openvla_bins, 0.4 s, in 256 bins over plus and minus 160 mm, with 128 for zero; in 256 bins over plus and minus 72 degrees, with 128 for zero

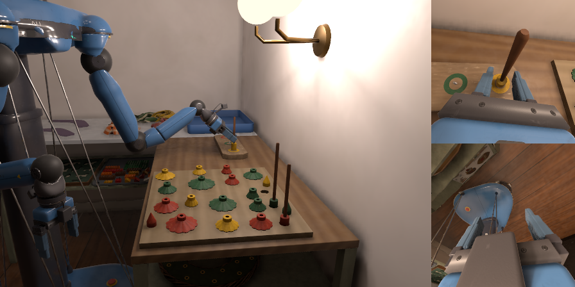R -442 280 839, -1 96 29, -31 27 -91, 94. L 86 -28 1421, 76 62 17, -2 29 -96, 42. Base. Camera 1276, 1 -96 -29

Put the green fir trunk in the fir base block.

128 128 128 128 128 128 255 101 120 110 128 131 129 114 128 128 128
